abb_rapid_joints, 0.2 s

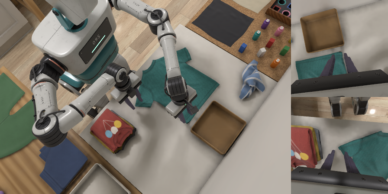R joints 119 33 -106 124 -82 78 -80, 385 -108 55, 20 -3 -98, 21 98 2, 40. L joints 99 -8 -93 44 -90 83 38, 616 -50 60, 24 -3 -97, -23 -97 -2, 38. Torso joints 219. Base. Camera 692 -330 1065, -26 25 -93, 85 52 -10
T_ROB_R: MoveAbsJ [118.7,32.8,-106.3,123.9,-81.9,78.0,-79.5], vmax, fine, tool0;
T_ROB_R: g_MoveTo 40.4;
T_ROB_L: MoveAbsJ [99.0,-7.8,-93.4,43.5,-90.3,83.0,38.4], vmax, fine, tool0;
T_ROB_L: g_MoveTo 38.0;
Set_torso [219.2];
Set_base [0.0,0.0,0.0];

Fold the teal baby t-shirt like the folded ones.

T_ROB_R: MoveAbsJ [117.7,32.6,-107.5,125.0,-83.9,76.7,-82.2], vmax, fine, tool0;
T_ROB_L: MoveAbsJ [97.5,-9.6,-94.0,41.1,-90.8,81.9,43.0], vmax, fine, tool0;
Set_base [-0.1,0.0,0.0];
